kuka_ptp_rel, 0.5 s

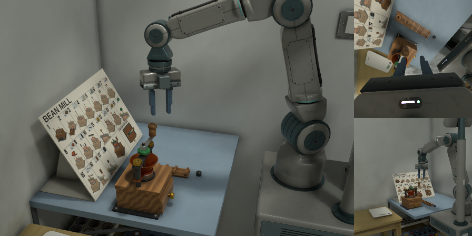R joints -27 9 -20 103 9 71 60, 481 88 258, -4 9 -100, -83 -55 -2, 37. Torso joints 432. Camera 169 1090 767, 23 -86 -46, -97 -26 1

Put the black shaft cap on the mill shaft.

PTP_REL {A1 3.80, A2 -1.14, A3 1.29, A4 14.93, A5 -0.42, A6 -9.26, A7 -27.19}
GRIP(34.8)
